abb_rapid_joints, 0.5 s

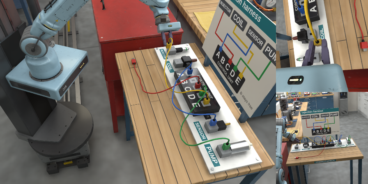R joints -26 43 14 84 -89 90 -81, 618 206 110, 40 -65 -65, -86 -51 -1, 19. Torso joints 430. Base. Camera 785 -686 744, -22 64 -73, 95 33 1
MoveAbsJ [-26.3,42.9,13.6,84.4,-88.6,89.5,-80.5], vmax, fine, tool0;
g_MoveTo 18.9;
Set_torso [430.4];
Set_base [0.0,0.0,0.0];

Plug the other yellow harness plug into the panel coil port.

MoveAbsJ [-28.3,47.3,11.4,82.0,-95.0,92.4,-79.0], vmax, fine, tool0;
g_MoveTo 0.0;
